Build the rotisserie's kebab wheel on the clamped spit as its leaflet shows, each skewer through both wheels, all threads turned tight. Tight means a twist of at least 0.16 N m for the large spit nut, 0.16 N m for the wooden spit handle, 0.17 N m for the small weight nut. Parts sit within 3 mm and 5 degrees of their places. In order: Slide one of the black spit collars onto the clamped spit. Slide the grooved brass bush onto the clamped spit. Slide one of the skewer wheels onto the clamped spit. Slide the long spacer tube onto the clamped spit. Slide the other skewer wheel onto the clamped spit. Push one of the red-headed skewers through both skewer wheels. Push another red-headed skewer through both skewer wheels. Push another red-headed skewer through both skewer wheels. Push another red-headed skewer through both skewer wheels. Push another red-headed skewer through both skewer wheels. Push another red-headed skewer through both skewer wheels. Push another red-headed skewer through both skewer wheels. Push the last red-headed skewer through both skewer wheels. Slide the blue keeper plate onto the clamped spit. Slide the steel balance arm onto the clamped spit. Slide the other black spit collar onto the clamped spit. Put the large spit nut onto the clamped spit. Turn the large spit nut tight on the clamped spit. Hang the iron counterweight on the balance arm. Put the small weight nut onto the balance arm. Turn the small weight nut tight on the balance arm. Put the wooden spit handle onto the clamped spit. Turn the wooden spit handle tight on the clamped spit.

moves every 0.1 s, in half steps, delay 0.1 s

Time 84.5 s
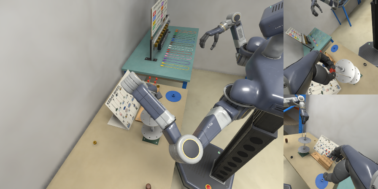C545 R610630490476591466403474499050t515514624i521580625m504579626r488580622l472582609e686656495 L505645381499600502444502417007t515467624i523446625m506443625r490457556l478458550e531627307

L503510500
L503510500
L501510498
L501510498
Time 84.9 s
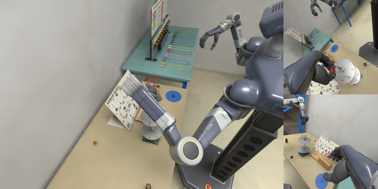C545 R610630490476591466403474499050t515514624i521580625m504579626r488580622l472582609e686656495 L505647381500600503444502417007t515467624i523446625m506443625r490457556l478458550e531629307

L501510498
hold
hold
Li499506498
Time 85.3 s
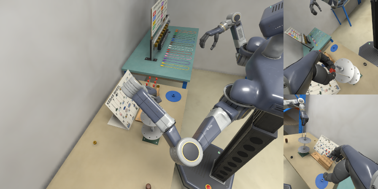C545 R610630490476591466403474499050t515514624i521580625m504579626r488580622l472582609e686656495 L504650381500600503444502417007t515467624i523446625m506443625r490457556l478458550e531630307

hold
L503500500
L503516500e502502497
L501536498
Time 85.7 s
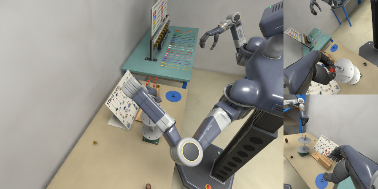C545 R610630490476591466403474499050t515514624i521580625m504579626r488580622l472582609e686656495 L504650381500600503444502417007t515466624i524446625m506443625r490457556l478458550e532630306

L501552498
L501564498
L501570498499500502500e511534496
L503572500e512534497
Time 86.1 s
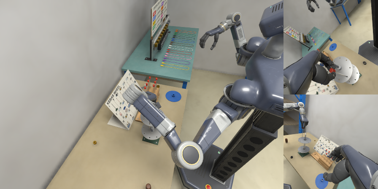C545 R610630490476591466403474499050t515514624i521580625m504579626r488580622l472582609e686656495 L504661381500600503444502418007t515466624i524446625m506443625r490457556l478458550e533636306

L503568500e511532499
L501560498
L501546498
L503532500
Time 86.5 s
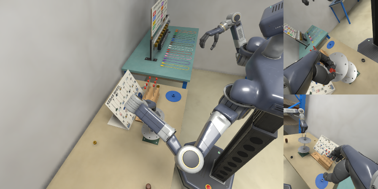C545 R610630490476591466403474499050t515514624i521580625m504579626r488580622l472582609e686656495 L504676381499600502444501417007t515466624i524446625m506443625r490457556l478458550e536643305

L501516498
hold
hold
hold
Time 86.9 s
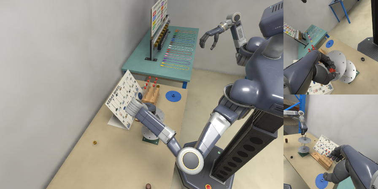C545 R610630490476591466403474499050t515514624i521580625m504579626r488580622l472582609e686656495 L504680381499600502444501417007t515466624i524446625m506443625r490457556l478458550e537646305

L503500500
L503506500
L501510498501500498500
L501510498500500497500
L501510498
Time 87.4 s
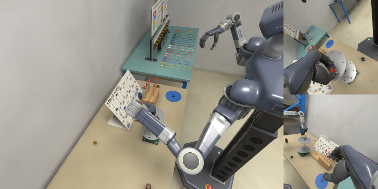C545 R610630490476591466403474499050t515514624i521580625m504579626r488580622l472582609e686656495 L504682381500600502444502417007t515466624i524446625m506443625r490457556l478458551e537647305

L501510498
L501510498
L501510498
L501510498
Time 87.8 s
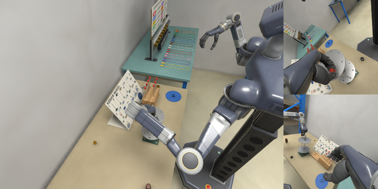C545 R610630490476591466403474499050t515514624i521580625m504579626r488580622l472582609e686656495 L504685381500600502444502417007t515466624i524446625m506443625r490457556l478458550e537648306

L501510498
L501510498
L503510500
L503510500
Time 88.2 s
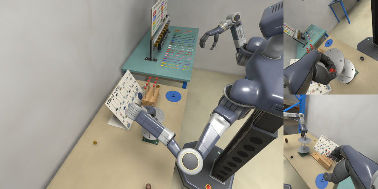C545 R610630490476591466403474499050t515514624i521580625m504579626r488580622l472582609e686656495 L504687381500600502444502417007t515466624i524446625m506443625r490457556l478458550e538649306

L501508498e500498500
L501508498e500498500
L501510498e500502500
L501512498m500508496
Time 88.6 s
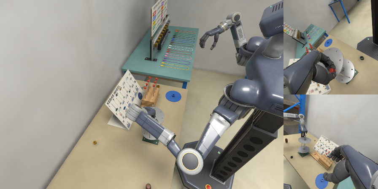C545 R610630490476591466403474499050t515514624i521580625m504579626r488580622l472582609e686656495 L504689381500600502444502417007t515466624i524446625m506443625r490457556l478458550e538650306

L501510498
L503508500
hold
hold
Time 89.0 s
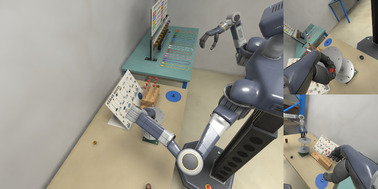C545 R610630490476591466403474499050t515514624i521580625m504579626r488580622l472582609e686656495 L504692381500600502444502417007t515466624i524446625m506443625r490457556l478458550e538651306

hold
L501498498t500492498i499503499m500505498
L501496498t500499500i500501500m500501500
Lt500501500i500499500m500499500
L501492498t500502500i500497500m500497500
L501474498t500503500i500496500m500496500
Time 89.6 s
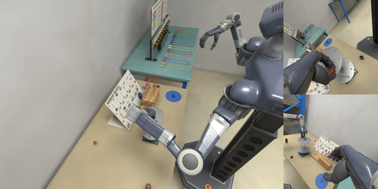C545 R610630490476591466403474499050t515514624i521580625m504579626r488580622l472582609e686656495 L504691381500600502444502417010t515468624i524445626m506442626r490457556l478458550e538651306

L503452500t500507500i500489500m500492500r500501502l500501501
L501428498t500509500i500487500m500490500r500502504l500501503e487464497
L501408498t500505500l501502506e481452498
L502394501501498498500r500501506l501501504e479446501
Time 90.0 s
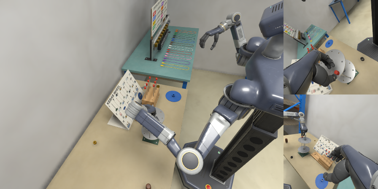C545 R610630490476591466403474499050t515514624i521580625m504579626r488580622l472582609e686656495 L504681381500600502444502417025t515475624i524435626m506434625r490458557l478459552e537646305

L501392511501494498500e475444508
L499406540500484500500r500500504l500500502e471448520
L498430573498472499500r500500502e469456529
L498468596498464499500r500500502
